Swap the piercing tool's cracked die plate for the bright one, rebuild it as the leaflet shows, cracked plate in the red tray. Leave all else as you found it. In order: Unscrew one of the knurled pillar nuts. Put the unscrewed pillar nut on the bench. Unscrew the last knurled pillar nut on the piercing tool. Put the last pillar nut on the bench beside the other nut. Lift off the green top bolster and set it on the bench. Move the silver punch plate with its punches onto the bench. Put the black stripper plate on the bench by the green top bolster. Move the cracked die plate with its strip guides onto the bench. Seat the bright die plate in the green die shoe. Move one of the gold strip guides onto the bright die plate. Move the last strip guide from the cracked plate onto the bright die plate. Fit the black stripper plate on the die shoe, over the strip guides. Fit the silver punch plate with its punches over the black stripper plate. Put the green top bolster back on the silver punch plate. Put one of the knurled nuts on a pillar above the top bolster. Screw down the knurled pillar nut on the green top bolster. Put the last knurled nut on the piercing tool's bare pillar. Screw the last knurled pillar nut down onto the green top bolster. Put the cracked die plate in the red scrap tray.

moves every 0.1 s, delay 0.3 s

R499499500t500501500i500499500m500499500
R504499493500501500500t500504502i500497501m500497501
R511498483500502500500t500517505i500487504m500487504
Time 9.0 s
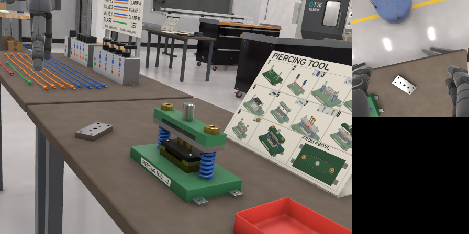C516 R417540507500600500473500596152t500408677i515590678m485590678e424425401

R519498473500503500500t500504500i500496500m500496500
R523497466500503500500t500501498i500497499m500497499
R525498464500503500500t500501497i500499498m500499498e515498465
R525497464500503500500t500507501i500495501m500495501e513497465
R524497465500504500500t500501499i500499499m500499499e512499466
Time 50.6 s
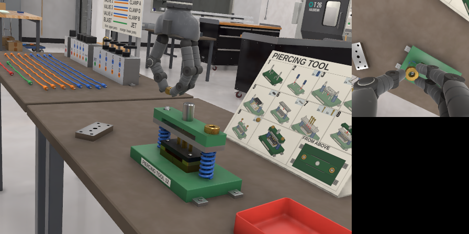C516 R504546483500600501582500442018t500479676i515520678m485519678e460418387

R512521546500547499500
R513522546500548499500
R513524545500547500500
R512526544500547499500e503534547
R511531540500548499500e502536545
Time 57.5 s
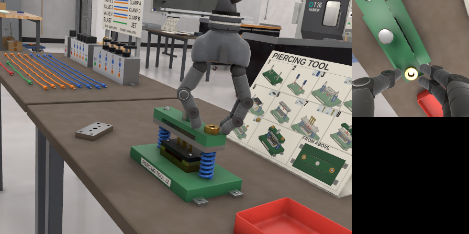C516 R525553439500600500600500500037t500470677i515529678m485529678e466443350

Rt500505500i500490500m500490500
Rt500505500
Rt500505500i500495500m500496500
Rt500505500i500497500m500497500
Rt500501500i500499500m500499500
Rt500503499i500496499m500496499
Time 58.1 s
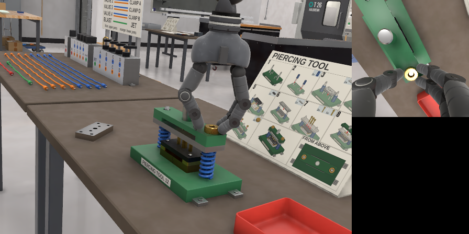C516 R525553439500600500600500500024t500474677i515521678m485521678e466443350

Rt500503498
R498498501499498500500t500504498i500496499m500495499
R498498500499482500500t500505498
R498498500500463500500t500505499i500496499m500494499e498493504
R499498500500452500500t500506498i500495498m500494498
R499499500500450499500i500494498m500494498e497490505
R499499501500450499500t500507498i500494498m500493498
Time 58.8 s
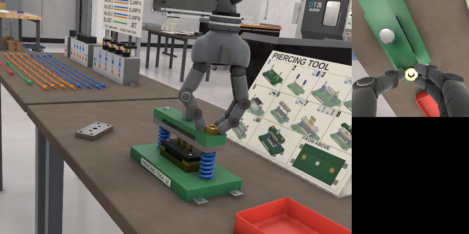C516 R525553439500600500600500509018t500478676i515518678m485520678e466442350

R499499500500450500500e497490505
R499499500500449500500t500508498
R499499501500449500500e497489507
R500499501500448500500
R500499501500447499500e496489509
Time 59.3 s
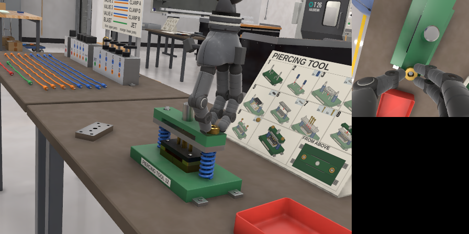C516 R525553439500600500557500582016t500479676i515516677m485518678e464436352

R500500501501447499500
R500500502501448500500e496488510
R500500502500448500500
R500500503500448499500
R499500503500448499500e495488511
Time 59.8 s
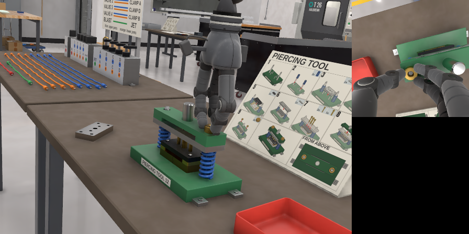C516 R525553439500600500466500594016t500479676i515516677m485518678e461429356

R499500503501448500500
R499500503501448500500
R499500503501449500500e500499505
R498500503500449499500e502503502
R498500504500450499500e503505500
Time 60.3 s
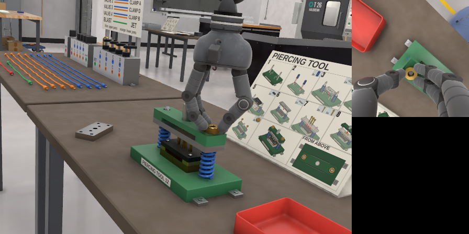C516 R526553439500600500404500529016t500479676i515516677m485518678e458421362

R498500504501450499500e503504501
R497501503501450500500e503504500
R497500503500450500500e503504501
R497501503500450500500t500505498m500493497e504505501
R497501503500450500500e503505500
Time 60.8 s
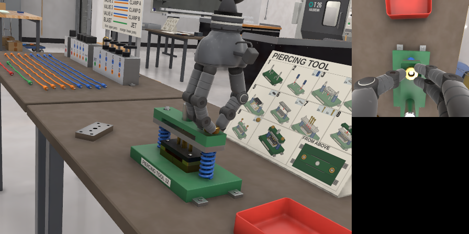C516 R526553439500600500419500442016t500480676i515518677m485518678e457420363

R497501502501450500500e503505499
R496501502501449500500e502504499
R497500502500450500500t500502499i500497499m500496499e503504499
R497501502500450500500t500499500i500501500m500501500e503505500
R497500502500462500500t500498500i500502500m500502500e505509496
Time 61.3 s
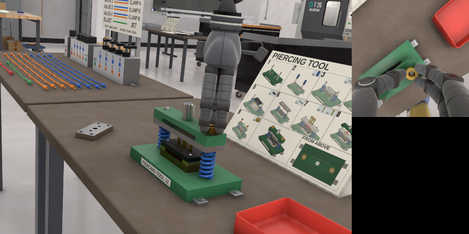C516 R525553440500600500495500400016t500480676i515518677m485519678e457420363

R498499501500486500500t500497500i500503500m500503500
R499499501500513500500t500496500i500503500m500503500
R499498501501535500500t500495500i500506500m500505500
R499497500500547500500t500496501i500507501m500505500
R499497500500552500500t500497501i500506501
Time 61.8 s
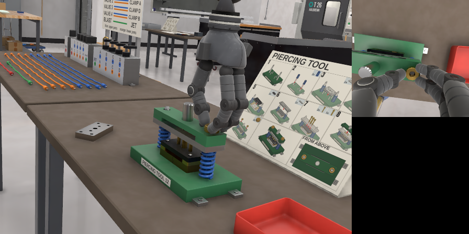C516 R525553440500600499559499420020t500478676i515520677m485522678e458421362

R499498501500552500500t500498501i500503501m500501500
R500499501500552500500i500499500
R500498500500552500500i500499500e507516495
R499498500500552500500
R499498500500552500500
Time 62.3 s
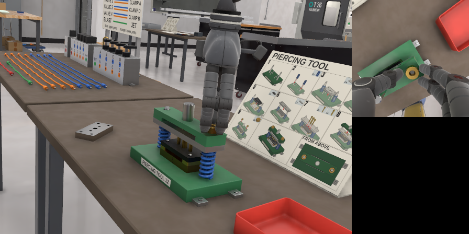C516 R525553440500600500485500401032t500473676i515528678m485527678e461429357

R499499500500551500500e507516496
R499499499500551501500
R499498500500552500500
R499499499500552500500e506514497
R498499500500551500500
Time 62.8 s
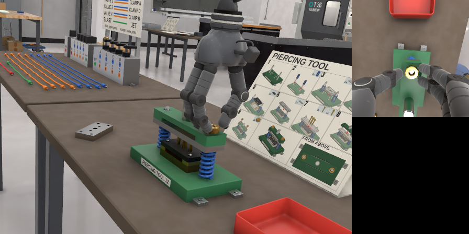C516 R526553440500600500411500454032t500473677i515527678m485527678e464436353

R498498500500550501500
R498499500500550501500e505513499
R499498500500550500500
R498498500500550500500
R497499499500549500500e504511498
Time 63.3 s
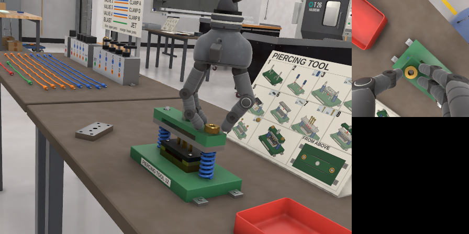C516 R525553439500600500410500543032t500473677i515527678m485527678e466443350

R498498500500549500500
R498498500500550501500
R497499501500550501500e504511500
R498499501500549500500
R498498501500549500500
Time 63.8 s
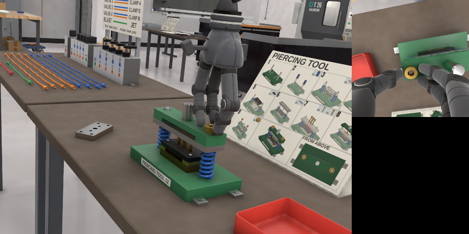C516 R525553439501600500477500597032t500473677i515527678m485527678e467447348

R498499500500550500500e503510499
R497499501500549501500
R497499501500547500500e501502502
R498500501500546500500t500505500i500494500m500495500
R498499502500547500500e502506500
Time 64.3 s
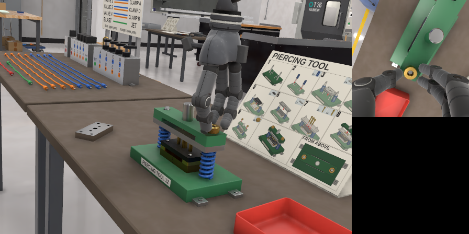C516 R525553439500600500562500579032t500473677i515527678m485527678e469452347

R498500501500547500500t500505500m500495500
R499500501500531500500t500501500i500496500m500495500
R499500500500513500500t500502499i500498499m500498499
Rt500506497i500496498m500496498
hold
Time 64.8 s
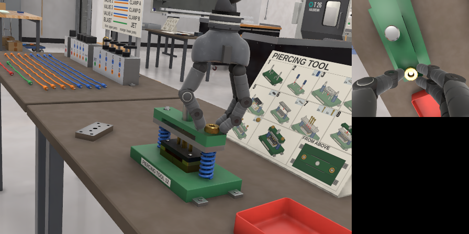C516 R524553440500600500600500506023t500477677i515522678m485523678e469454347

Rt500504498i500499499m500499499
Rt500505499i500497500m500497500
R499497501500491500500t500506498i500497499m500496499e498492502
R499497501500472500500
R499498500500457500500t500507498i500497499e497489503
R499498500500451500500t500508498i500497499m500496499
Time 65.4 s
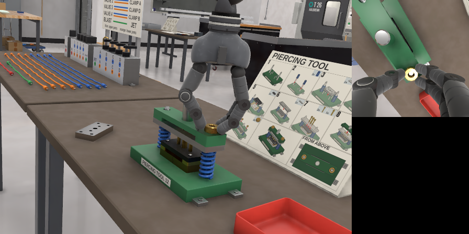C516 R525554439500600500600500494019t500478676i515519677m485521677e469455347

R499498500500450499500t500509497i500496499m500495498
R499499500500450499500e499494503
R500498500500450500500t500509497i500495499
R500498501500450500500e498491505
R500499501500450500500
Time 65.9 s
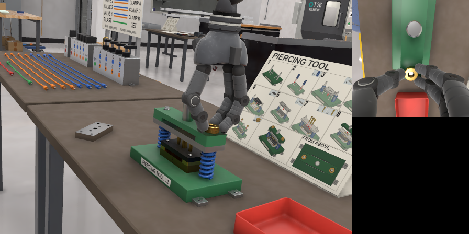C516 R525553439500600500581500559018t500478676i515518677m485520677e468450348

R500499501500450499500m500495499
R500499501500451499500e498492504
R500499501500450499500
R500499502500449500500e498490507
R500499502500448500500
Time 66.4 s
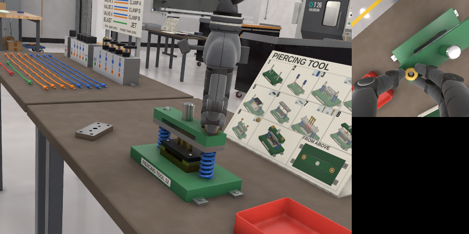C516 R525553439500600500504500600018t500478676i515518677m485519677e466445349

R500499503500448499500e498491507
R499499503500448499500
R499499503500448500500e497489508
R499500503500448500500
R498499503500447499500e496488508
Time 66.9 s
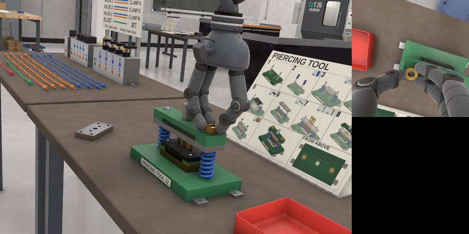C516 R525553439500600500423500564017t500479676i515518677m485519677e465438352

R498500503501447499500
R498500503501448500500e496489509
R497500503500448500500
R497500503500448499500
R497500503500447499500e496489509
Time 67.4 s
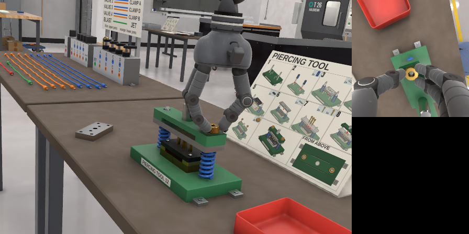C516 R526553439500600500401500485017t500479676i515518677m485519677e462432355

R497500503500448500500
R496500502500448500500i500493497e495487511
R496500502501449500500
R496500501501450500500e498495506
R497500501501450500500e501501502
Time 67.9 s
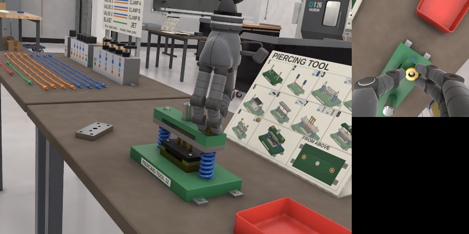C516 R526553440500600499462499408017t500480676i515519678m485520678e459424361

R497500501500450500500t500505499i500495499m500495499e503504500
R497500501500450500500t500501500i500499500m500499500e503504500
R497501501500451500500t500499500i500501500m500501500e503505499
R498500501500471500500t500498500i500502500m500502500e505510495
R498499501500497500500t500497500i500504500m500504500
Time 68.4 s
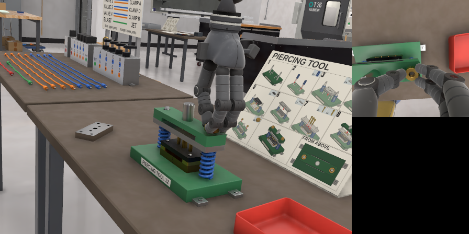C516 R525553440500600500548500413017t500480676i515519677m485520678e457420363

R499499501500523500500t500496500i500504500m500504500
R499498501500542500500i500504500m500504500
R499498501500551500500t500497500i500502500m500502500
R499497501500552500500t500498500i500502500
R499498501500551500500t500498500
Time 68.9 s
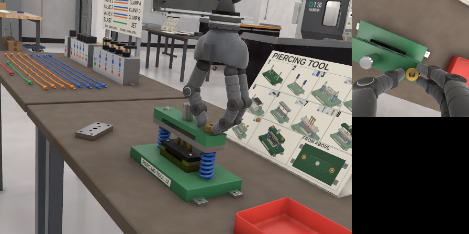C516 R525553440500600500572500431024t500477676i515523677m485524678e459422361

R500498500500551500500e508516495
R500499500500551500500t500499500
R499499501500551500500t500499500
R499499500500551500500e506515496
R499498500500551500500
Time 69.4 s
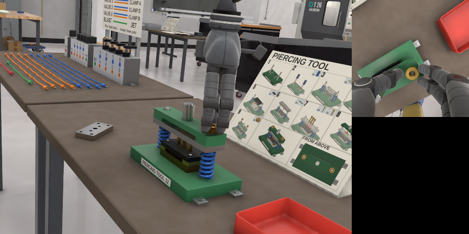C516 R525553440500600500488500401030t500473676i515526677m485526678e462431355

R499498500500551500500
R499498500500551501500
R499499499500551501500e506514498
R499499499500551500500
R498498500500551500500
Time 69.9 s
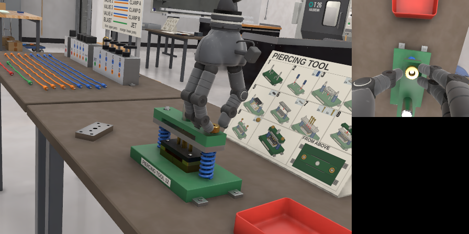C516 R526552440501600500414501449031t500472676i515526677m485526678e464438352

R498498500500551500500e505512500
R499498500500551500500
R498499499500551501500
R498499499500551501500e504512498
R498498500500551500500
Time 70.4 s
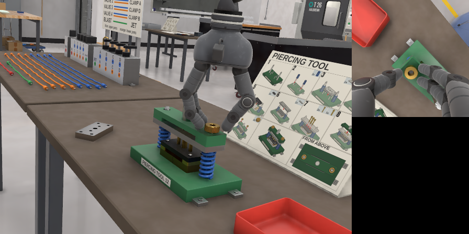C516 R526553439500600500408500538031t500472676i515526677m485526678e466444349

R497498501499551500500
R497499500500552500500e504511500
R498498501500552500500
R498498500500551500500
R498499501500549501500e503508500
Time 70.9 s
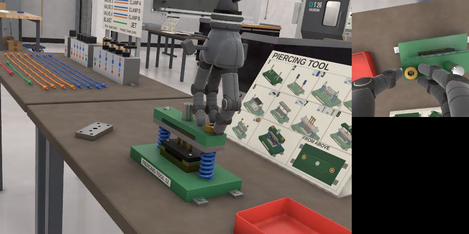C516 R525553439500600500474500597031t500472676i515526677m485526678e468449348

R497499500500548501500e501501501
R497498501500547500500
R497499501500547500500e501503500
R498500501500547500500t500503500i500498500m500497500e499495503
R499499502500548500500t500504500i500497500m500496500
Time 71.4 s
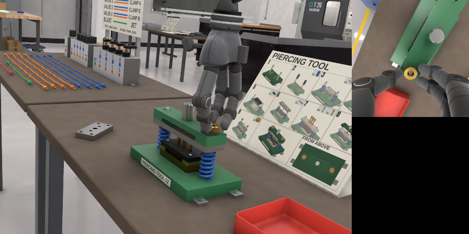C516 R525553439500600500560500580031t500472676i515526677m485526678e469452347

R498499502500549500500t500504500m500496500e502505501
R498501501500537500500t500504500i500497500m500496500
R499499500500517500500t500504500i500497500m500496500
Rt500500501i500497500
Ri500500501m500501500
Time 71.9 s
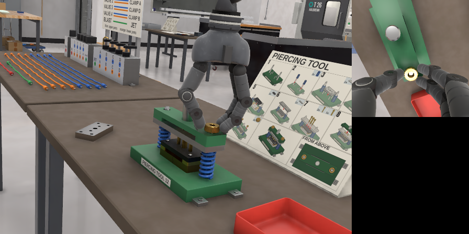C516 R525553440500600500600500506025t500476676i515524677m485523678e469452348

R498499501t500504498i500499500m500498499
R498499501500486499500t500508497i500497499m500495498e498492502
R498499500500466499500t500511496i500494498m500493498
R499497500500453500500t500509497e497489503
R500498500500450500500t500509497m500493498
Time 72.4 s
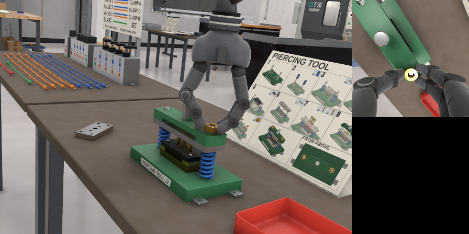C516 R525554440500600500600500492021t500477677i515521678m485521678e469452348

R500498501500451500500m500492498e498492504
R500498500500450500500m500493498
R500498501500450499500e498492504
R500498501500450499500
R500498501500450500500e498492505
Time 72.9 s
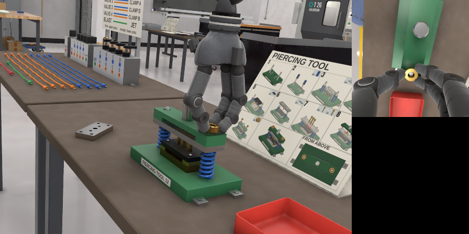C516 R525554439500600500573500568018t500479676i515519677m485519677e467446349

R500498501500450500500
R500498502500450500500e497489506
R500498502500450499500
R500498502500449499500e497489507
R500498502500448500500
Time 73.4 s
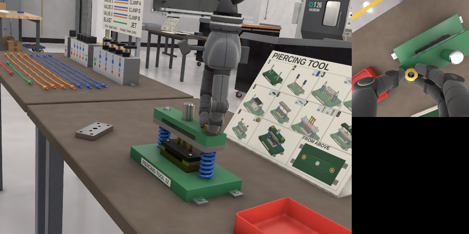C516 R525553439500600500491500600018t500478676i515518677m485518677e465441350

R499498503500448500500e497489508
R499498503500448499500
R499498503501448499500e496488508
R499499503500448500500
R498498503500448500500
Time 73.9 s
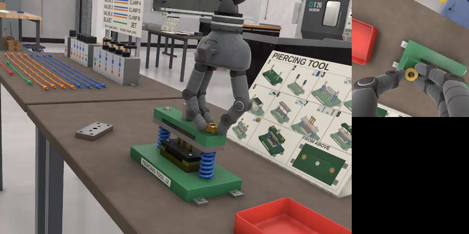C516 R526553439500600499415500553017t500479676i515519677m485518678e463435354

R498498503500448500500e496488510
R497499503501448499500
R497499503501447499500e494486511
R497499502500448500500i500494498
R497498502500449500500
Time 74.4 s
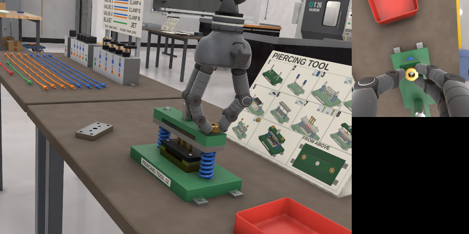C516 R526553439500600499407499463017t500479676i515519677m485519678e461427358

R497499502500450500500e498495506
R497499502501450499500e500500502
R497499501501450499500e502503500
R497499501500450500500e503504500
R497499501500450500500e503504500
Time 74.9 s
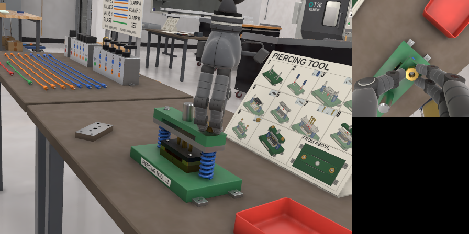C516 R525553440500600499474499403017t500480676i515520677m485519678e458420363

R497499501500451500500t500504499i500496499m500496499e502503500
R497499501501450500500t500501500i500499500m500499500e502503499
R498499501500454500500t500499500i500501500m500501500e503505498
R498498501500475500500t500497500i500503500m500502500e506511494
R499498501500502500500t500496500i500504500m500503500
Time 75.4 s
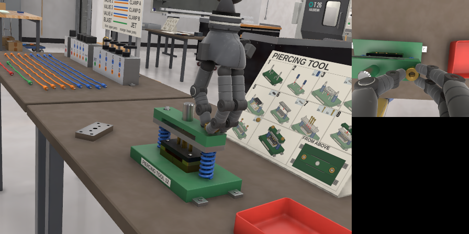C516 R525553440500600499559499420018t500480676i515520677m485520678e457420363

R500498502500528500500t500496500i500504500m500504500
R499498501500545500500i500502500
R499498501500552500500
R499498501500552500500t500499500m500501500
R499498501500551500500t500499500e507516494
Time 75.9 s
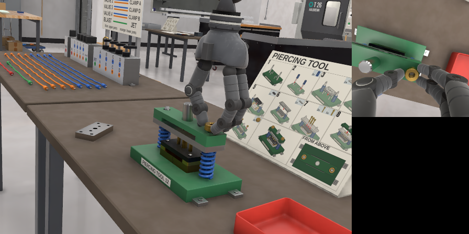C516 R525553440500600500571500429025t500476676i515524677m485523678e459423360

R500498501500551500500t500499500i500501500m500501500
R499498500500551500500t500498500
R499499500500551500500m500501500e507516496
R500498500500551500500i500501501
R499498500500551500500
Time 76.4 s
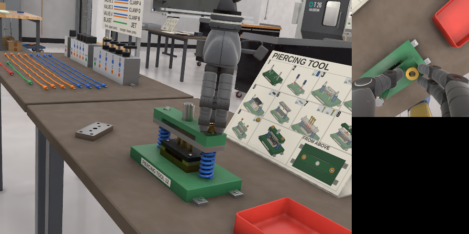C516 R525553440500600500476500403029t500474676i515525677m485526678e462431355

R499499500500551501500e506514497
R499499500500552501500
R499498500500551500500
R499498499499551500500
R499499499499551500500e505512499
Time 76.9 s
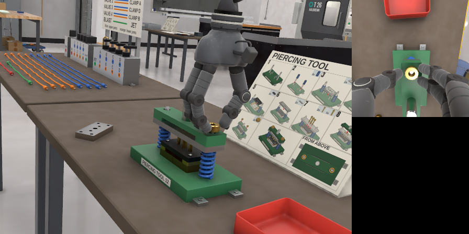C516 R526553440500600500408500460032t500472676i515526678m485526678e464438352

R498499500500550500500
R498498500500551500500e504511497
R498498499500552501500
R498498500500552500500e504512498
R498499500500551500500
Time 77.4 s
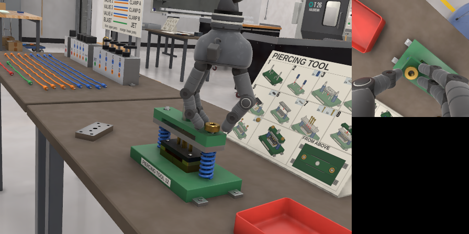C516 R526553439500600500413500549032t500472676i515526678m485526678e466444350

R497499500500551500500e503510499
R498499500500551501500
R498497501500551500500
R498498501500550500500e503510498
R497499501500549500500e502505500
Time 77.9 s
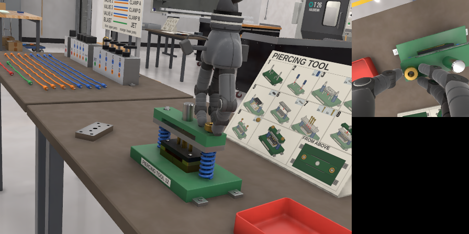C516 R525553439500600500487500599032t500472676i515526678m485526678e468449348

R497498501500548500500e501501501
R497498501500547500500
R498499501500547500500e501502501
R498500501500548501500t500504500i500494500m500495500e499495503
R498499502500549500500
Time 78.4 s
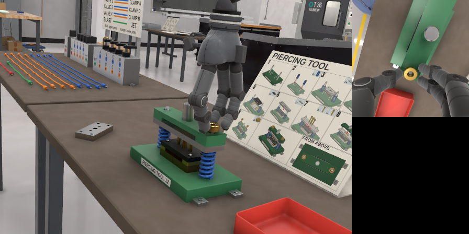C516 R525553439501600500569500573032t500472676i515526678m485526678e469452347

R498499502500548500500t500504500i500494500m500495500e502506500
R498500501500532500500t500504501i500496500m500495500
Rt500501500i500498499m500499499
R499498500t500504499i500496499m500497499
R499498500500500500500t500507497i500494498m500494498
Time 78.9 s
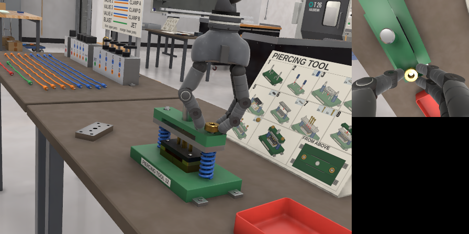C516 R525553440500600500600500497023t500476676i515521678m485522678e469452348

R498498500500498500500t500508497
R498498500500482500500e497491502
R498498500500463499500t500508497i500494498m500494498
R499497500500452499500t500508497i500494498e497489503
R499498500500450500500t500509497i500493498m500494498
R499498500500450500500e498492504
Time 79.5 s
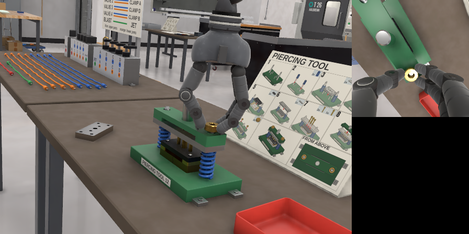C516 R525553439500600500600500501019t500478676i515518678m485519678e468451348

R500498500500450500500
R500498500500450500500e498491504
R500498501500450500500
R500498501500450499500e498491505
R500498501500450499500
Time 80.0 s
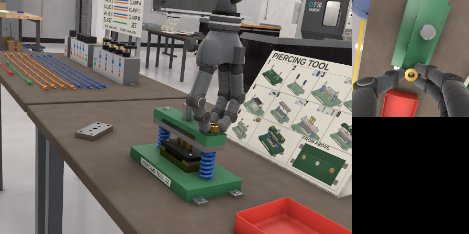C516 R525553439500600500563500578018t500478676i515518678m485519677e466445349

R500498501500450500500e497491506
R500498502500450500500
R500498502500449499500e497490507
R500498502500448499500
R499498502500448500500e497488508
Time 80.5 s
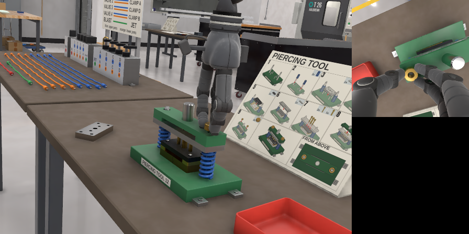C516 R525553439500600500478500598017t500478676i515517678m485518677e465439351

R499498503500448500500
R499498503500448499500e496488509
R499498503501448499500
R498498503501448500500e496488510
R498498503500448500500
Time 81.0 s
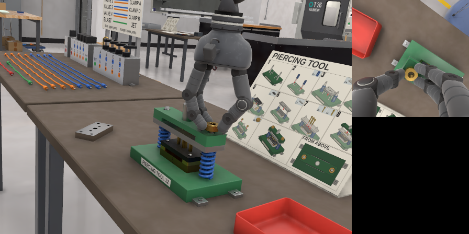C516 R525553439500600500413500549017t500478676i515518678m485518677e463433355

R498498504500447499500
R497499504500447499500e495488511
R497499503501449499500e494486512
R497498503501449500500
R497499502500450500500e499496506
